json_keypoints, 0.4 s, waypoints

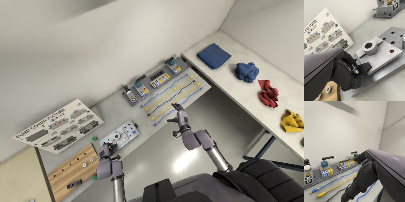R 342 -197 1090, 57 32 -75, 75 -57 33, 96, tips 15 -12 123, 26 105 124, 5 106 125, -16 106 122, -40 102 103. L 248 299 917, 0 0 -100, -94 -34 0, 39, tips 15 -20 124, 23 -74 126, 5 -73 126, -11 -40 66, -27 -38 59. Base. Camera 213 -17 1765, 35 -11 -93, -30 -95 0
{"right": {"points": [272.8, -235.0, 1180.8, 298.1, -163.3, 1071.3, 385.2, -229.7, 1109.4], "thumb": [15.0, -12.1, 123.1], "index": [25.9, 105.4, 124.4], "middle": [5.0, 106.3, 125.3], "ring": [-16.1, 106.2, 121.7], "little": [-39.7, 102.0, 103.2]}, "left": {"points": [248.3, 298.9, 1036.8, 220.2, 289.1, 916.9, 275.3, 309.0, 916.7], "thumb": [14.9, -19.9, 124.3], "index": [22.9, -73.5, 125.5], "middle": [5.0, -73.4, 125.5], "ring": [-11.3, -40.0, 65.7], "little": [-27.1, -37.7, 59.2]}, "base": [0.0, 0.0, 0.000]}

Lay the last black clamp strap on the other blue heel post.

{"left": {"points": [248.7, 299.8, 1071.3, 220.6, 290.0, 951.4, 275.7, 309.9, 951.2], "thumb": [14.8, -20.0, 124.3], "index": [23.2, -74.0, 125.5], "middle": [5.0, -73.5, 125.5], "ring": [-11.4, -39.8, 65.7], "little": [-27.3, -37.5, 59.2]}, "base": [0.0, -0.2, 0.000]}
